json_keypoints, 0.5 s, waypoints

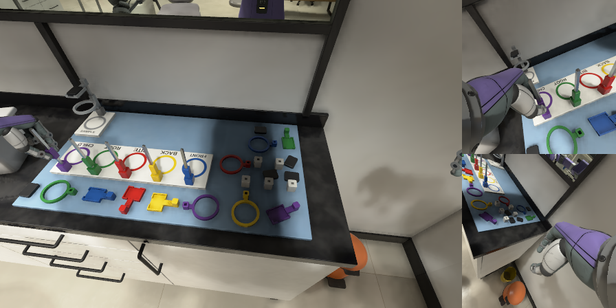R 345 -372 204, 0 0 -100, 84 54 0, 17, tips 15 24 124, 15 69 125, 7 43 74, -10 40 66. L 418 502 94, -1 -27 -96, -100 1 0, 3, tips 16 -33 125, 16 -57 126, 7 -45 63, -10 -43 55. Base. Head 6 49. Camera 107 8 496, 65 7 -75, 10 -99 0
{"right": {"points": [345.3, -372.2, 323.7, 330.0, -381.7, 203.6, 361.0, -361.8, 203.7], "thumb": [14.8, 24.4, 124.3], "index": [15.3, 69.2, 125.4], "middle": [6.5, 43.5, 74.1], "ring": [-9.9, 40.2, 65.9]}, "left": {"points": [418.9, 534.6, 209.5, 406.9, 502.1, 94.1, 429.6, 501.8, 94.0], "thumb": [15.8, -33.1, 124.5], "index": [15.8, -56.8, 126.2], "middle": [6.6, -45.0, 62.9], "ring": [-10.4, -43.3, 55.5]}, "base": [0.0, 0.0, 0.000], "head": [0.104, 0.853]}

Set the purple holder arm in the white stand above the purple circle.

{"right": {"points": [345.3, -372.4, 323.7, 330.0, -382.0, 203.6, 361.0, -362.0, 203.7], "index": [15.2, 69.0, 125.4], "middle": [6.5, 43.6, 74.3], "ring": [-9.9, 40.2, 66.0]}, "left": {"points": [418.9, 533.8, 197.4, 408.3, 501.3, 82.0, 428.3, 501.0, 81.9], "thumb": [17.9, -47.1, 120.5], "index": [18.3, -42.2, 121.0], "middle": [6.6, -45.0, 62.8], "ring": [-10.4, -42.5, 56.0]}, "head": [0.102, 0.850]}
